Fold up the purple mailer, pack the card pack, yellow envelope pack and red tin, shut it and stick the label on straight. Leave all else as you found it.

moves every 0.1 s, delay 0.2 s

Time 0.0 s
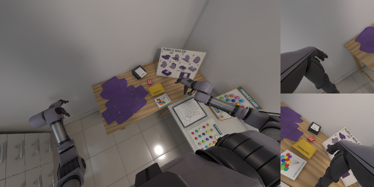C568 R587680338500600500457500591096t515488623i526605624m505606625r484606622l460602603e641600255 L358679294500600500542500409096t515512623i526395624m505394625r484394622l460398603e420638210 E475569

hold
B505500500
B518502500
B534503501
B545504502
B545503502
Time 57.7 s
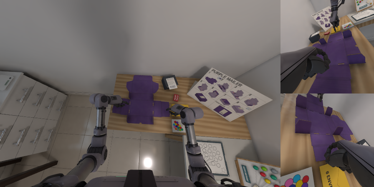C568 R573699286513597481434523572000t533578595i526610621m505540564r489537559l473536554e577648199 L461694302510598485409503460000t533422595i526390621m505459564r489462559l473464554e443651223 E500569

hold
R498501500
hold
hold
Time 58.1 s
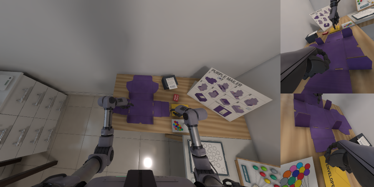C568 R579698284517596479438527574000t533578595i526610621m505540564r489537559l473536554e582647198 L469702301513598485409506460000t533422595i526390621m505459564r489462559l473464554e450651222 E500569

hold
R500500501
R501500501
R501500500
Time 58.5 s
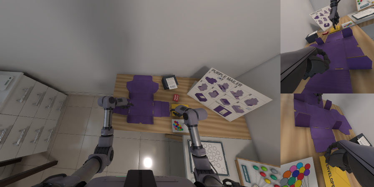C568 R579698284517596479438527574000t533578595i526610621m505540564r489537559l473536554e582647198 L469702301513598485409506460000t533422595i526390621m505459564r489462559l473464554e450651222 E500569

hold
hold
R505506509500492500500 L504509498500499500500
R509512517500484500500 L508518496
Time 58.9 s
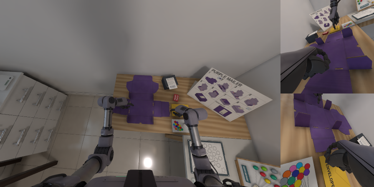C568 R579698284517596479438527574000t533578595i526610621m505540564r489537559l473536554e582647198 L469702301513598485409506460000t533422595i526390621m505459564r489462559l473464554e450651222 E500569

R512513522501481500500 L510521495500498500500
R511513520501482500500 L508520495500498500500
R506512512500489500500 L505518496
R501511504 L502514499
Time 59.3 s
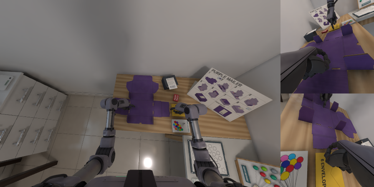C568 R583703291521596484423527558000t533578595i526610621m505540564r489537559l473536554e584647206 L472709299513598485410506458000t533422595i526390621m505459564r489462559l473464554e452651221 E500569

R496507500 L500510500
R495504499500500501500 L499511500i500502501
R497506499500500507500
R500510499501500515500 L501508499
